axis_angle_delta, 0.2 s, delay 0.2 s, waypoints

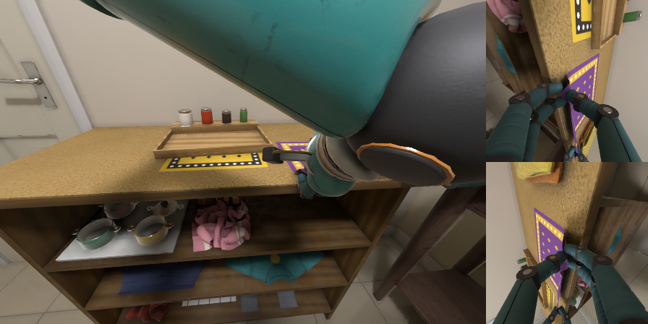R 472 -346 884, 73 28 -62, -59 -21 -78, 0, tips 0 -8 147, 12 4 148, -12 4 148. L 458 -126 885, 77 -16 -62, 61 -12 79, 0, tips 0 7 145, 12 -15 147, -12 -6 147. Base. Head 0 29. Camera 198 0 1043, 88 0 -48, 0 -100 0

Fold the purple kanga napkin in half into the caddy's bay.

right position: 0.9 0.1 2.0; rotation: -0.04 1.00 0.00 5.5; gripper: 0.0; thumb: 0.0 1.2 -0.6; index: 0.0 -1.1 -0.5; middle: 0.0 -1.0 -0.5
left position: 0.9 0.0 2.0; rotation: -0.09 1.00 -0.02 5.1; gripper: 0.0; thumb: 0.0 -0.7 -0.4; index: 0.0 0.8 -0.3; middle: 0.0 0.6 -0.3
base: 0.0 0.0 0.0
head: 0.0 -0.1
